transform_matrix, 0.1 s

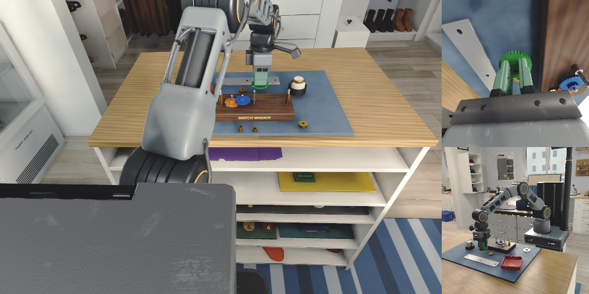R 581 -179 60, -1 0 -100, -100 -1 1, 15. Base. Camera -208 -115 503, 73 7 -68, 5 -100 -5
matrix: 0.006 -1.000 -0.006 0.581 -1.000 -0.006 0.001 -0.179 -0.001 0.006 -1.000 0.060; gripper: 0.015
base: 0.000 0.000 0.000

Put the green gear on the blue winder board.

matrix: 0.006 -1.000 0.000 0.583 -1.000 -0.006 -0.001 -0.179 0.001 0.000 -1.000 0.034; gripper: 0.000
